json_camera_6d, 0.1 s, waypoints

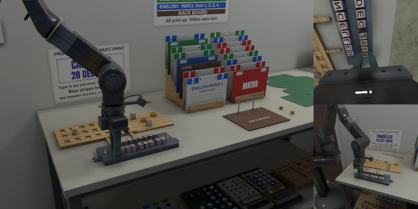R -126 137 918, 0 93 36, 45 32 -83, 19. Base. Camera 1343, 0 -93 -36
{"arm": {"position": [-0.126, 0.137, 0.918], "rotation": [0.894, -0.159, 0.419, 0.449, 0.321, -0.834], "gripper": 0.019}, "base": [0.000, 0.000, 0.000]}

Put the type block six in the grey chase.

{"arm": {"position": [-0.126, 0.137, 0.919], "rotation": [0.891, -0.159, 0.424, 0.453, 0.321, -0.832], "gripper": 0.029}, "base": [0.000, 0.000, 0.000]}
